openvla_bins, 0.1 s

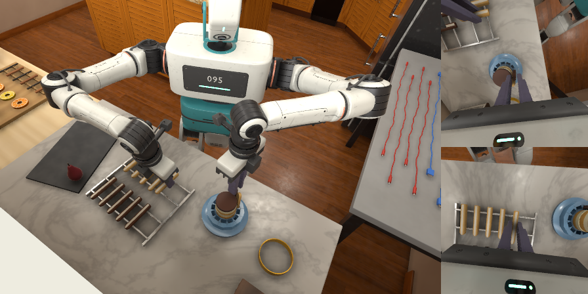R -162 105 793, 8 49 86, 79 50 -36, 14. L 42 108 712, -5 63 77, 65 -57 51, 17. Base. Camera 1618, 5 -63 -77

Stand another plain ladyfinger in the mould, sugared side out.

129 122 119 130 148 151 20 127 122 122 129 122 123 33 128 128 128
